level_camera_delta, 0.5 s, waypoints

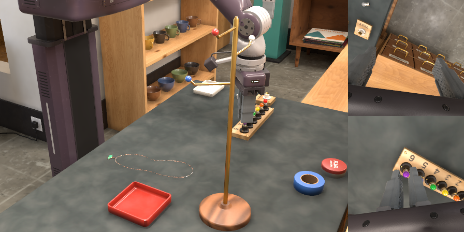R 168 471 929, 0 100 0, -15 0 99, 15. L 272 324 1263, 0 100 -1, 26 1 97, 94. Camera 526, 0 45 89, 100 1 0

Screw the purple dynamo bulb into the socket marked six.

R500500500500363500500 L500500500
